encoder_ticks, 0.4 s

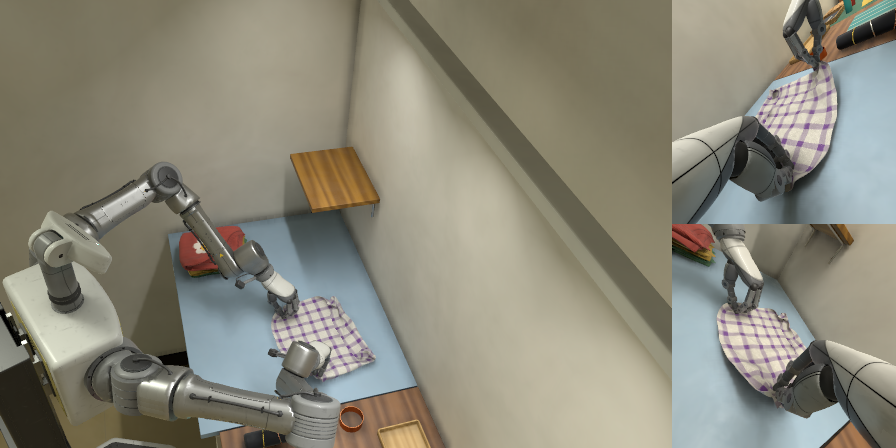R joints 78 72 -115 122 17 -33 88, 580 -241 859, 0 0 -100, 91 41 0, 0, tips 20 55 130, 26 63 137, 5 49 131, -11 52 131. L joints 84 39 -115 94 38 -11 58, 655 7 814, 2 -4 -100, -50 87 -5, 0, tips 19 -51 129, 24 -59 133, 6 -61 133, -11 -61 131. Torso joints 717. Base. Camera -132 -1042 2435, 50 54 -68, 77 -63 7
2940,2870,740,3434,2244,1667,3053,0,20,55,130,26,63,137,5,49,131,-11,52,131,2999,2489,741,3122,2484,1919,2704,0,19,-51,129,24,-59,133,6,-61,133,-11,-61,131,717,0,0,2048

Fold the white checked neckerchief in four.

2940,2870,740,3434,2244,1668,3053,0,22,76,118,21,39,126,6,48,130,-11,52,131,2995,2488,746,3118,2481,1921,2704,0,20,-69,121,22,-47,128,6,-55,131,-11,-58,131,717,0,0,2048
